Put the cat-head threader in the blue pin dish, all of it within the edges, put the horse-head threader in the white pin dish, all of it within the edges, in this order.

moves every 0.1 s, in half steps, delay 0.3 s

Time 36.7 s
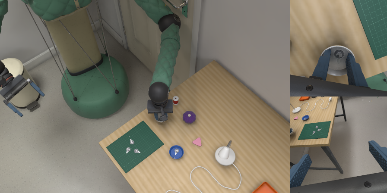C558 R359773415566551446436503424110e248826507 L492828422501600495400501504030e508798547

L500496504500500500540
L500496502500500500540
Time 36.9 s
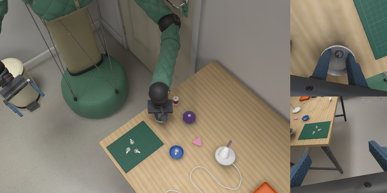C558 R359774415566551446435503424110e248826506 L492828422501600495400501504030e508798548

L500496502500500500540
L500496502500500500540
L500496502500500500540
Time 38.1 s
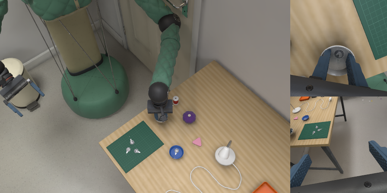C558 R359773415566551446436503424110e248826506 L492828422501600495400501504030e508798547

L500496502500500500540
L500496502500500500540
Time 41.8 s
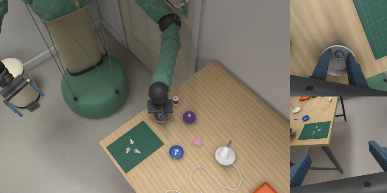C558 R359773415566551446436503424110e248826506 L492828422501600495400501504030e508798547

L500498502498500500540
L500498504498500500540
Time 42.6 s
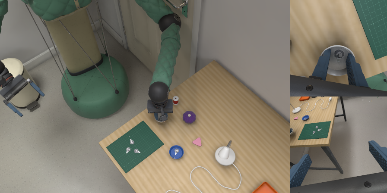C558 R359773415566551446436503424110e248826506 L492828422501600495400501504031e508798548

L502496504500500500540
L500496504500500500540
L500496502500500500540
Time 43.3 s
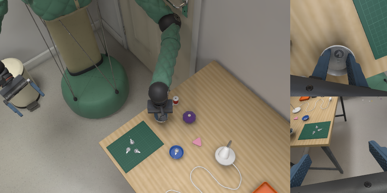C558 R359773415566551446436503424110e248826506 L492828422501600495400501504031e508798547

L502498502500500500540
L500498502500500500540
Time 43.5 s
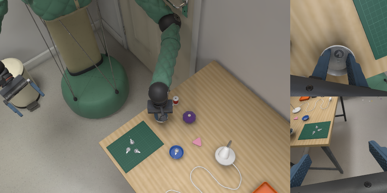C558 R359773415566551446436503424110e248826506 L492828422501600495400501504031e508798547

L500496502500500500540
L500496504500500500540
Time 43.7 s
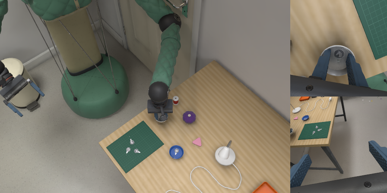C558 R359773415566551446436503424110e248826506 L492828422501600495400501504031e508798548

L500496504500500500540
L500498502500500500540
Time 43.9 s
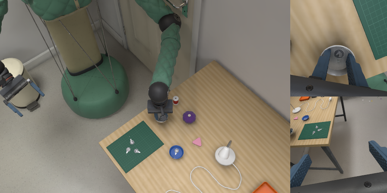C558 R359773415566551446436503424110e248826506 L492828422501600495400501504031e508798548

L500496502500500500540
L500496502500500500540
L502496502500498500540
L502498502500500500540
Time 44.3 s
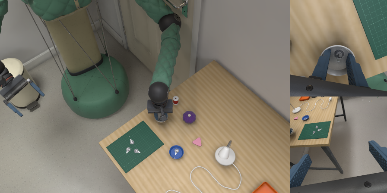C558 R359773415566551446436503424110e248826506 L492828422501600495400501504031e508798547

L500496504500500500540
L500496504498500500540
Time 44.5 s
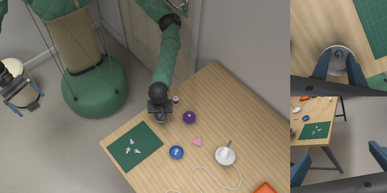C558 R359773415566551446436503424110e248826506 L492828422501600495400501504031e508798547

L500496502498500500540
L500498502500500500540
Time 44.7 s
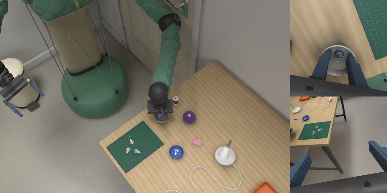C558 R359773415566551446436503424110e248826506 L492828422501600495400501504031e508798547

L500498502500500500540
L500498502500500500540
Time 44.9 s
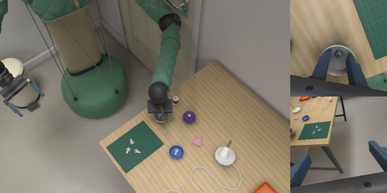C558 R359773415566551446436503424110e248826506 L492828422501600495400501504031e508798548

L500496502500500500540
L500496502500500500540
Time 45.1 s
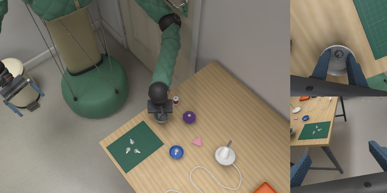C558 R359773415566551446436503424110e248826506 L492828422501600495400501504031e508798548

L500496504500500500540
L500496504500500500540
L502496502500500500540
L502498502500500500540
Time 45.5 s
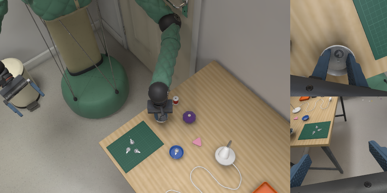C558 R359773415566551446436503424110e248826506 L492828422501600495400501504031e508798547

L500498502500500500540e487506491
L500496502498500500540e471524491
L498496502498500500540e453538489
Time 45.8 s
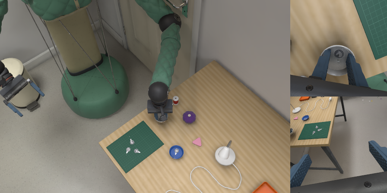C558 R359773415566551446436503424110e248826506 L492828422501600495400502504031e508798547

L500498504500500500540e442544486
L500498502500500500540e438542483
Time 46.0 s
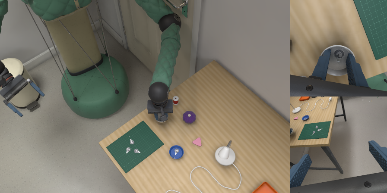C558 R359773415566551446436503424110e248826506 L492828422501600495400502504031e506800547

L500498502500500500540e438538483
L500498504500500500540e444532482
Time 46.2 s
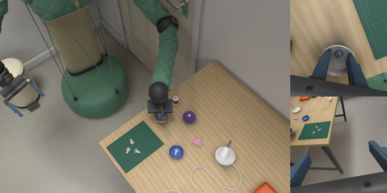C558 R359773415566551446436503424110e248826506 L492828422501600495400501504031e500805547

L500498504500500500540e466516486
L500498502500500498540
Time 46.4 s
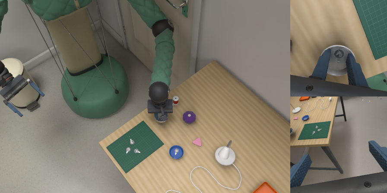C558 R359773415566551446436503424110e248826506 L492828422501600495400501504031e497807546

L502496502500500498540
L500496502500500500540
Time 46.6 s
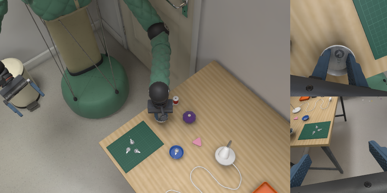C558 R359773415566551446436503424110e248826506 L492828422500600495400501504031e491811545

L500496502500500500540
L500496502500500500540
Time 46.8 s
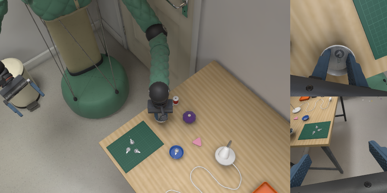C558 R359773415566551446436503424110e248826506 L492828422501600495400501504031e490812545

L500498504500500500540
L500498504500500500540
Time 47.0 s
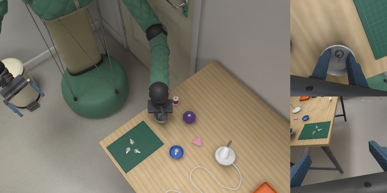C558 R359773415566551446436503424110e248826506 L492828422501600495400501504031e490812545

L500496502500500500540
L500496502500500500540
L500496502500500500540
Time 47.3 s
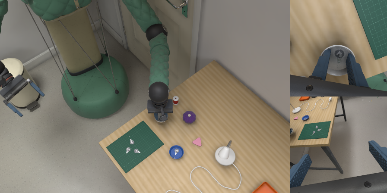C558 R359773415566551446436503424110e248826506 L492828422501600495400501504031e490812545

L500498502
L500504502502500502500
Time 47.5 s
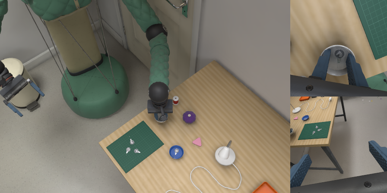C558 R359773415566551446436503424110e248826506 L492828422501600495400501504031e490812545

L500508504506500501500e503488488
L500508502506500501500e506484485
L502506502504500502500e505486487
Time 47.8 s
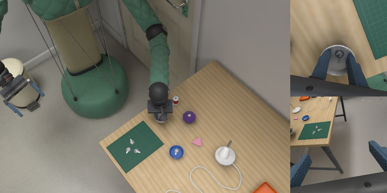C558 R359773415566551446436503424110e248826506 L492828422501600495400501504031e490812545

L502508504e505490491
L500508504502500500500e507492493
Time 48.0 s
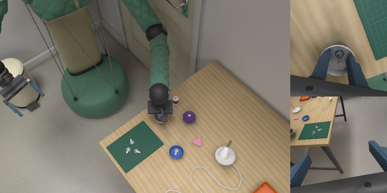C558 R359773415566551446436503424110e248826506 L492830422500600498400501504031e491811544

L500508504e507492493
L500508502e508490495
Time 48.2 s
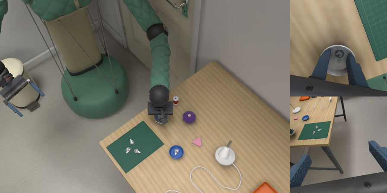C558 R359773415566551446436503424110e248826506 L492830422500600499400500504031e491810544

L500508502e510488497
L500504502e506492495
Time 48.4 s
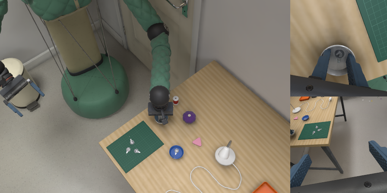C558 R359773415566551446436503424110e248826506 L492832422500600500400500504031e492810544

Le501494494
hold
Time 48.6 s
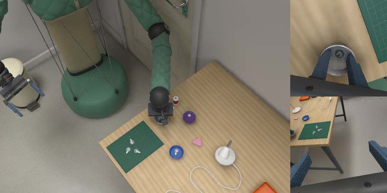C558 R359773415566551446436503424110e248826506 L492833422500600500400500504031e494809545

hold
L500498502500500500497
